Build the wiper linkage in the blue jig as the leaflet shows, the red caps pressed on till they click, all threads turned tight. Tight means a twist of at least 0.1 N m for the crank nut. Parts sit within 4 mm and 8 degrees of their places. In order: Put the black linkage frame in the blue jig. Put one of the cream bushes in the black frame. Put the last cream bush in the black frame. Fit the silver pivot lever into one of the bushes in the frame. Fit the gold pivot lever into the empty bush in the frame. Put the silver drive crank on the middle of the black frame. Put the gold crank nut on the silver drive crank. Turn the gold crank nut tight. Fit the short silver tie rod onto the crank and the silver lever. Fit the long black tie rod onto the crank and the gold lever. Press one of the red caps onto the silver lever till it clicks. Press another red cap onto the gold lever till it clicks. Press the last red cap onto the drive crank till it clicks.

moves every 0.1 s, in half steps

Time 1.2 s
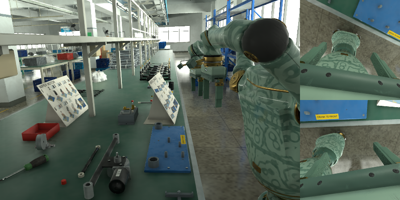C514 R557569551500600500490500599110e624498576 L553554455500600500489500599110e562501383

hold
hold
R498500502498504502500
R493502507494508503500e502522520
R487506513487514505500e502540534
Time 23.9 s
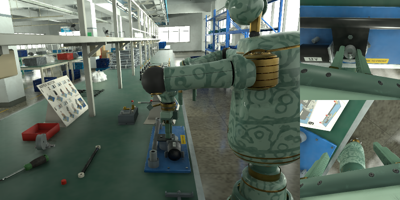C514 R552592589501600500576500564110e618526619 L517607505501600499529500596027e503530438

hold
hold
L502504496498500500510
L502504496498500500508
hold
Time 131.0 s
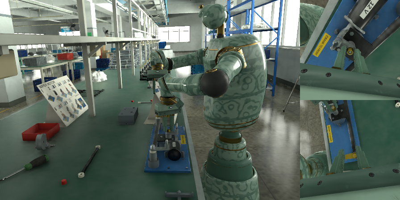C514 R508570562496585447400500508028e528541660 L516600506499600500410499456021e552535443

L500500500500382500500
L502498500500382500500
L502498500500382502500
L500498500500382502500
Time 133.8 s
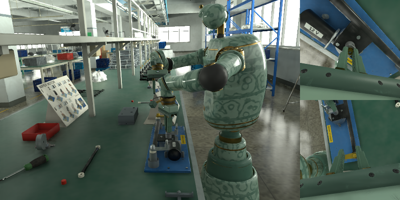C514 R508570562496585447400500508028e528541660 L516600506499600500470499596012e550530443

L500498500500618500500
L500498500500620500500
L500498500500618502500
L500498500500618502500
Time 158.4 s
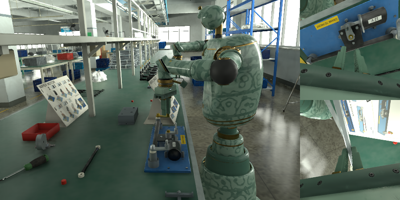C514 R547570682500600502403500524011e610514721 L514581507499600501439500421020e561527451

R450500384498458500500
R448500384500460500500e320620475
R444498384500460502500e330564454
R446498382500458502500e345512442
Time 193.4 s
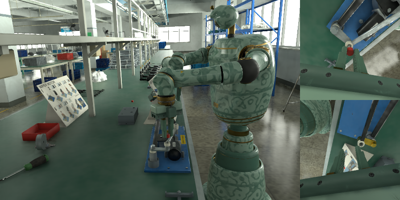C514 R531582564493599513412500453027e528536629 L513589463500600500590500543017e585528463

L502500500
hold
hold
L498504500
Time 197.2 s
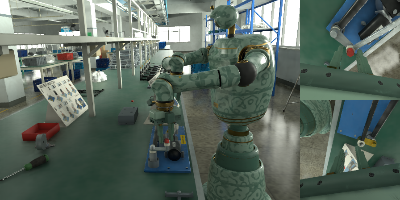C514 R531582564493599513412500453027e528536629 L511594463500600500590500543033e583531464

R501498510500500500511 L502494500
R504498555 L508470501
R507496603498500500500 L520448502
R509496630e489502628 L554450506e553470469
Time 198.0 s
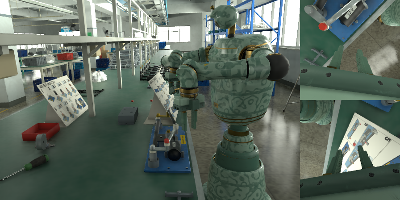C514 R533580606494599510411499454038e528537669 L537582465499600499590501543033e606525454

R510496634500502498500e552502634 L608482509
R508496632498502498500e571504632 L570490507
R509496630
R508496632500500498500
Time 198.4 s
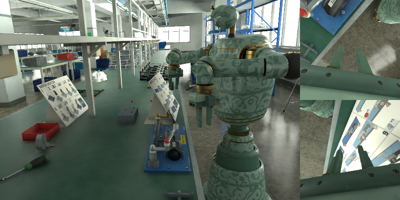C514 R535579633495600508411500455038e542537697 L548580466500600500590500543033e619524452

R508496632500500498500 L500500500
R509496630498502500500
R511494630498502500500
R509494630
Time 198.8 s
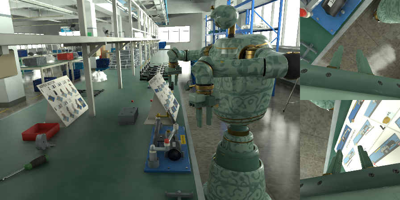C514 R536578661496600506410500455038e569531720 L548580466500600500590500543033e619524452

R507494627500500498500
R507494627498500500500
R507494627498500500500
R503496625498500500500
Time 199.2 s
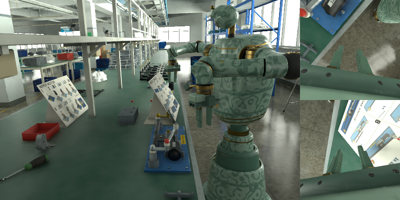C514 R538578688498600505410500456038e596515727 L548580466500600500590500543033e619524452

R498502620498500500500
R485514609498502500500e536494500
R472524598498502500500e506516503
R453538582498500500500e472522503
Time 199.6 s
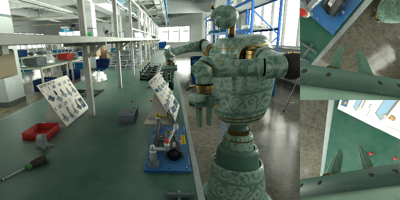C514 R533581711498600503410500457038e605512727 L548580466500600500590500543033e619524452

R439550568e447530503
R422562554500500500500
R411572545498500500500
R405580540498500500500
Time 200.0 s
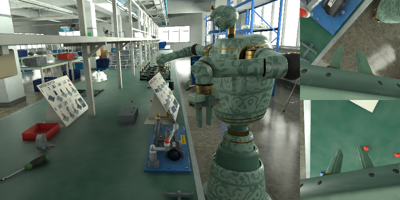C514 R517595723500600501410500457038e591520727 L548580466500600500590500543033e619524452

R402580536
R402580534500500500500
R408576533498500500500
R440550518
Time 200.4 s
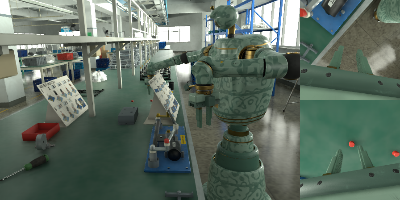C514 R499611731501600499409500458038e569535719 L548580466500600500590500543033e619524452

hold
hold
hold
hold
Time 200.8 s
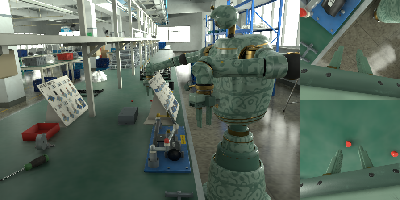C514 R497612731500600500410500457038e566537717 L548580466500600500590500543033e619524452

hold
R498500498 L500500500
R498500498 L500500498
hold
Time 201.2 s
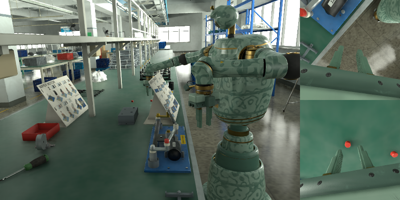C514 R497612730500600500410500457038e566537717 L548581466500600500590500543033e619524452

hold
hold
R506528503
R511554507
R510556505
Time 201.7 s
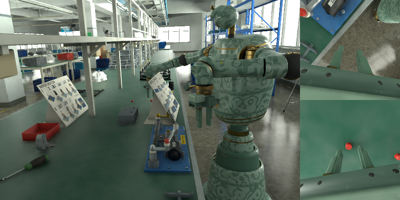C514 R498618731500600500410500457038e565539716 L548581466500600500590500543033e619524452

R504540502502500502500
R502520500
hold
hold
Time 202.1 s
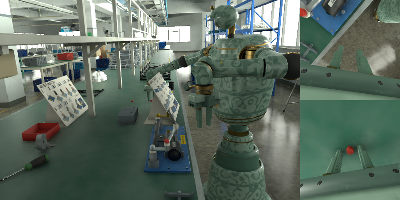C514 R499624731500600500410500457038e565542716 L548581466500600500590500543033e619524452

R500500500500500500462
hold
R500498500
hold
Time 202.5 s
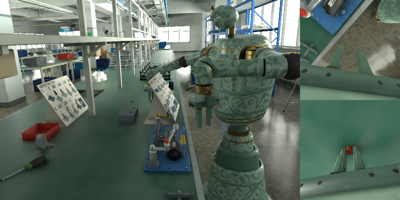C514 R499624731500600500410500457017e565542716 L548581466500600500590500543033e619524452

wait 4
R502498502
hold
hold
hold
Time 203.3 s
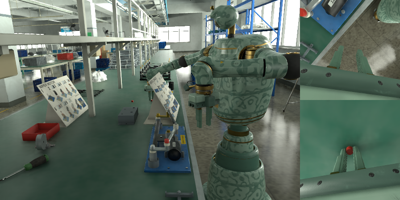C514 R499623732500600500410500457017e565541716 L548581466500600500590500543033e619524452

R519460492
R540420480
R568400469
R585404459498500498500
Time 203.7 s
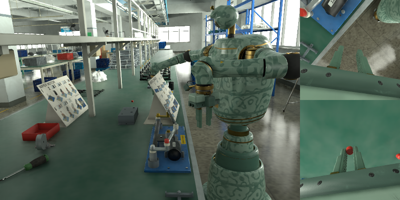C514 R508608727498600501410499457017e576532723 L548580466500600500590500543033e619524452

R593408453
R594410451
R590412449e586442509
R584416444e578454502
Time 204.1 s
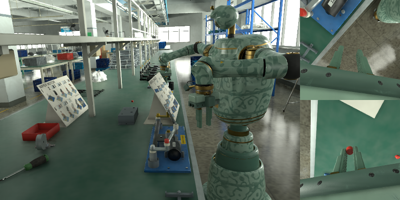C514 R527589717499600501410499457017e595517727 L548581466500600500590500543033e619525452

R571430433e561466498
R554446421
R534464407
R517478393500500496500
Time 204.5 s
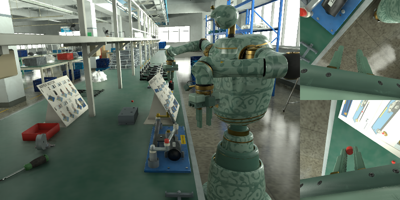C514 R536579699499600501409499457017e604511727 L548581466500600500590500543033e619524452

R502494380
R491504370
R484508368
R482510367
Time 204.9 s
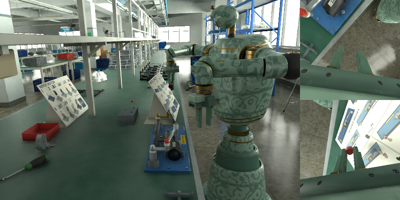C514 R534579672500600501409500458017e587520726 L548581466500600500590500543033e619524452

R482510367e370592456
R482510365e366580434
R482508365500498500500e368560416
R482510365
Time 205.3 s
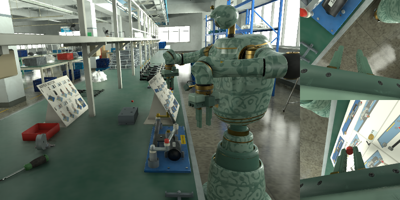C514 R530581643500600501410500457017e559537713 L548581466500600500590500543033e619524452

R482510365
R482510365
R482510365
R482508365e433518374
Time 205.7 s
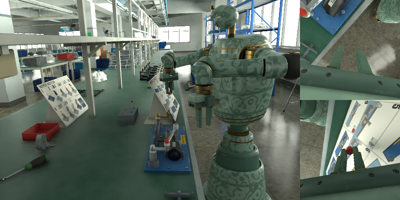C514 R526584614499600501410500457017e537542688 L548581466500600500590500543033e619524452

R482508365e447518372
R482510365e459514371
R482510365e473512371
R482510363e486510368
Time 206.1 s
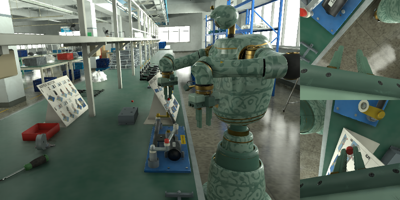C514 R523586586499600501410500457017e528544660 L548580466500600500590500543033e619524452

R482510365e497510369
R483510376e509510378
R488506420496502500500
R495504471
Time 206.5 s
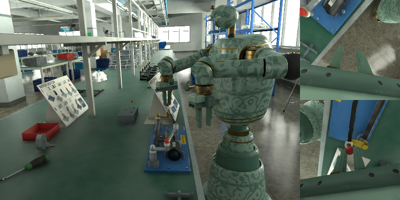C514 R520587564499600501410500457017e529545636 L548581465500600500590500543033e619524452

hold
R500500504
hold
hold
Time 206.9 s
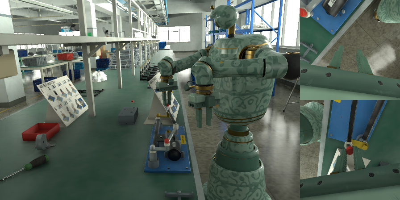C514 R520587565499600500410499457017e529546636 L548581466500600500590500543033e619524452

R502508500502500498500
R504514500
R504516498
R502512500
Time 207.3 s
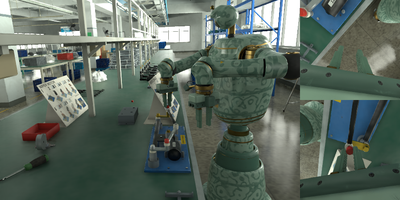C514 R521590564500600501410501457017e529547635 L548581466500600500590500543033e619524452

R502512502
R502512502
R500512500
R498512500
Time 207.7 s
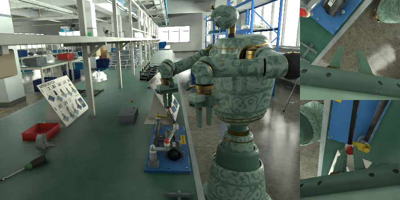C514 R521591564500600501410501457017e530548635 L548580466500600500590500543033e619524452

R498518502
R498524502
R498530504
R498534504502500500500
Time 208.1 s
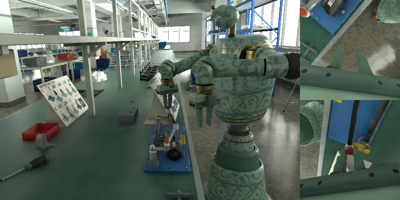C514 R521592564501600500410501457017e530549635 L549580466500600500590500543033e619524452

R496538504
R494538503
hold
hold
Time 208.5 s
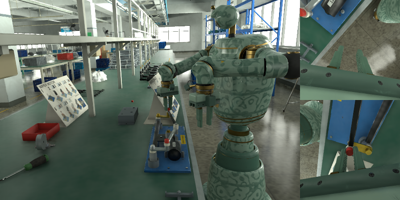C514 R522595565500600501410501457017e531551635 L549580466500600500590500543033e619524452

hold
hold
R494514501
R494504501
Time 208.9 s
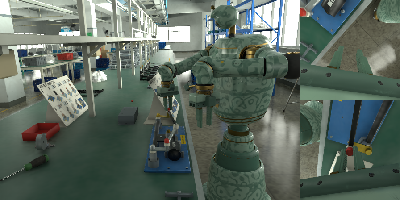C514 R522595565501600501410501457017e531550635 L548580466500600500590500543033e619524452

R494496499
R494488499
R498490500
hold
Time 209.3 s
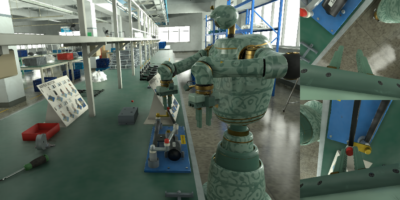C514 R521593564501600502410501457017e530549635 L548580466500600500590500543033e619524452

R500496500
hold
hold
R494498501
R488500501
